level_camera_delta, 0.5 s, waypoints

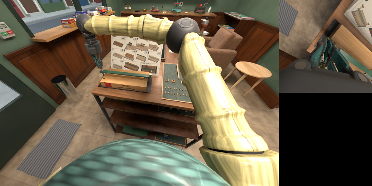R -281 353 590, 0 100 0, 98 0 18, 4. Camera 492, 0 74 67, 100 0 0

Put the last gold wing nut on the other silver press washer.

R499504499500501500496
